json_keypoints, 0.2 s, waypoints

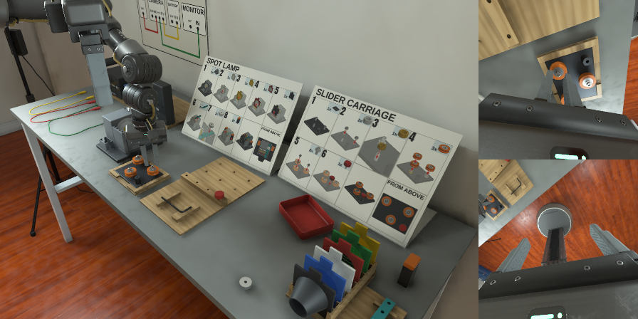R 360 -140 476, 0 0 -100, 0 -100 0, 110. L 468 259 62, 1 1 -100, -99 16 -1, 20. Base. Camera 346 -700 680, 33 77 -55, 92 -40 0
{"right": {"points": [360.4, -140.3, 596.4, 360.3, -75.2, 476.4, 360.3, -205.2, 476.4]}, "left": {"points": [466.8, 257.8, 182.0, 448.5, 262.0, 61.8, 487.6, 255.5, 62.2]}, "base": [0.0, 0.0, 0.000]}

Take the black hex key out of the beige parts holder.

{"right": {"points": [360.4, -140.8, 596.2, 360.4, -75.7, 476.3, 360.4, -205.7, 476.2]}, "left": {"points": [458.6, 229.0, 200.4, 452.0, 244.7, 80.0, 485.1, 222.8, 81.9]}}
